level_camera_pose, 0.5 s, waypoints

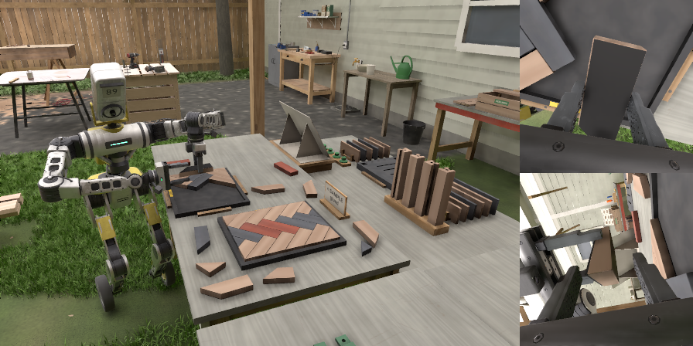R -316 610 1376, 91 0 42, 0 100 0, 60. L -266 599 1402, 0 100 0, 42 0 -91, 48. Base. Camera 749, 0 41 91, 100 1 0
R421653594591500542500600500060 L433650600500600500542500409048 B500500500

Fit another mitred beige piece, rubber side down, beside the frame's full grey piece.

R423653595591500542500600500020 L433650600500600500542500409038
